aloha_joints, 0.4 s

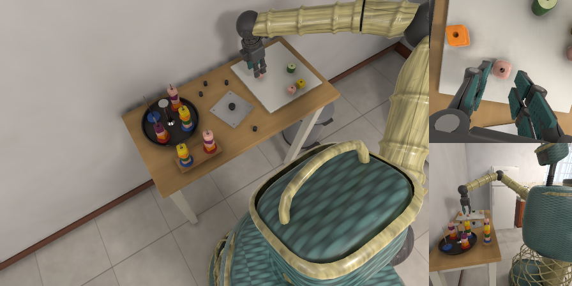R joints 123 28 57 100 -72 -80 -45, 758 -114 74, 6 -21 -98, -96 -27 0, 40. Torso joints 467. Base. Camera 50 148 905, 44 -3 -90, -19 -98 -6
[2.152, 0.493, 0.993, 1.742, -1.255, -1.400, -0.786, 0.36, 0.467, 0.000, 0.000, 0.000]

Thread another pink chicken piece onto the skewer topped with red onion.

[2.119, 0.486, 0.979, 1.746, -1.276, -1.373, -0.737, 0.36, 0.467, 0.000, 0.000, 0.000]
